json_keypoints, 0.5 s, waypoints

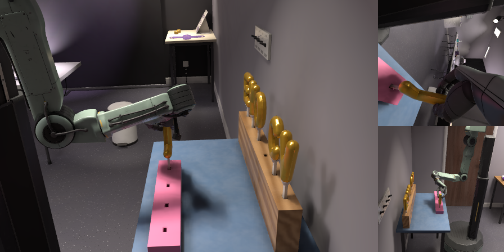R 290 348 200, 3 77 -64, -100 4 0, 25, tips 20 33 148, 31 77 150, 9 76 150, -14 51 67. Base. Camera 701 -693 670, -27 88 -39, 96 28 -4
{"arm": {"points": [287.0, 256.4, 277.3, 312.7, 347.4, 200.1, 268.2, 349.3, 200.3], "thumb": [19.6, 32.9, 148.2], "index": [30.7, 76.9, 149.7], "middle": [8.6, 76.2, 149.8], "ring": [-13.6, 51.1, 67.2]}, "base": [0.0, 0.0, 0.000]}

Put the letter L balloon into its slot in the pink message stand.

{"arm": {"points": [287.1, 256.7, 266.1, 305.7, 347.9, 188.9, 275.7, 349.2, 189.0], "thumb": [22.4, 56.8, 140.5], "index": [29.0, 64.5, 145.9], "middle": [7.2, 64.3, 145.4], "ring": [-13.5, 51.1, 67.1]}, "base": [0.1, 0.0, 0.000]}
